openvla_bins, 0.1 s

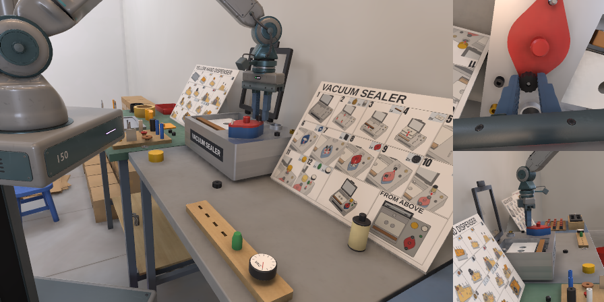R 98 -102 847, -3 94 33, -75 -24 61, 22. Camera 337, 3 -95 -32

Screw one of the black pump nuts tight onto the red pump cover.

128 128 128 127 126 128 77
